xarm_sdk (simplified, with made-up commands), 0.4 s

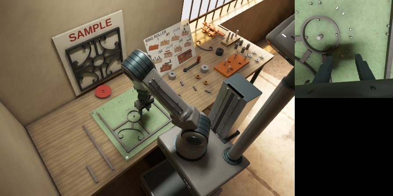R 112 -349 72, 0 0 -100, -99 -13 0, 44. Base. Camera 481 274 1134, -33 -52 -79, -85 53 0
arm.set_servo_cartesian([112.1, -349.3, 72.3, 179.9, -0.2, -82.7])
arm.set_gripper_position(337)
base.move(0.0, 0.0, 0.0)

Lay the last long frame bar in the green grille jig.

arm.set_servo_cartesian([219.8, -295.1, 75.0, 180.4, 0.2, -83.2])
